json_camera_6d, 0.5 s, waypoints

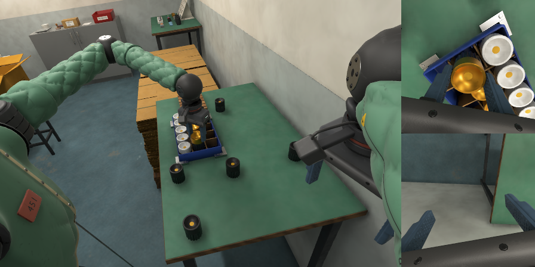R 219 104 350, 11 79 61, -44 -51 74, 110. L -13 10 884, 11 78 61, -82 -27 50, 49. Base. Camera 638, -12 -79 -61
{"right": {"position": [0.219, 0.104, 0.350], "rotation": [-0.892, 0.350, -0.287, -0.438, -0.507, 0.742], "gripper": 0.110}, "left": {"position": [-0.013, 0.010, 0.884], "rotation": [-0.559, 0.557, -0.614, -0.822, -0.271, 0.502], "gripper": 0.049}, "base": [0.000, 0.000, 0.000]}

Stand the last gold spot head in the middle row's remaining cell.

{"right": {"position": [0.219, 0.104, 0.350], "rotation": [-0.892, 0.350, -0.287, -0.438, -0.507, 0.742], "gripper": 0.110}, "left": {"position": [-0.010, 0.037, 0.905], "rotation": [-0.559, 0.558, -0.613, -0.821, -0.269, 0.503], "gripper": 0.039}, "base": [0.000, 0.000, 0.000]}
